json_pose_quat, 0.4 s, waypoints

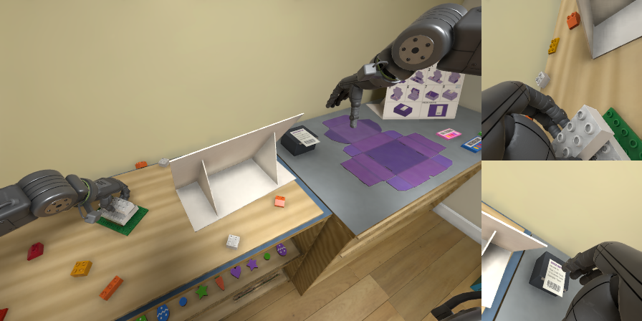R 503 -349 335, 0 0 -100, 100 0 0, 81, tips 13 -10 103, 18 89 104, 3 90 105, -11 90 102, -24 88 86. L 525 268 101, 11 18 -98, -85 53 0, 26, tips 12 -19 104, 19 -57 105, 4 -57 105, -8 -35 48, -18 -35 43. Base. Head -12 43. Camera 134 -17 569, 72 -15 -68, -20 -98 0
{"right": {"position": [0.503, -0.349, 0.335], "rotation": [0.001, 0.707, 0.707, 0.001], "gripper": 0.081, "thumb": [0.013, -0.010, 0.103], "index": [0.018, 0.089, 0.104], "middle": [0.003, 0.090, 0.105], "ring": [-0.011, 0.090, 0.102], "little": [-0.024, 0.088, 0.086]}, "left": {"position": [0.525, 0.268, 0.101], "rotation": [0.091, -0.480, 0.871, 0.052], "gripper": 0.026, "thumb": [0.012, -0.019, 0.104], "index": [0.019, -0.057, 0.105], "middle": [0.004, -0.057, 0.105], "ring": [-0.008, -0.035, 0.048], "little": [-0.018, -0.035, 0.043]}, "base": [0.000, 0.000, 0.000], "head": [-0.204, 0.743]}

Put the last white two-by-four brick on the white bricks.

{"right": {"position": [0.503, -0.350, 0.334], "rotation": [-0.001, 0.707, 0.707, 0.000]}, "left": {"position": [0.526, 0.270, 0.081], "rotation": [0.091, -0.481, 0.871, 0.052], "gripper": 0.012, "thumb": [0.015, -0.048, 0.093], "index": [0.018, -0.042, 0.100], "middle": [0.004, -0.044, 0.100], "ring": [-0.008, -0.035, 0.047], "little": [-0.018, -0.034, 0.044]}, "base": [0.000, 0.000, -0.001]}
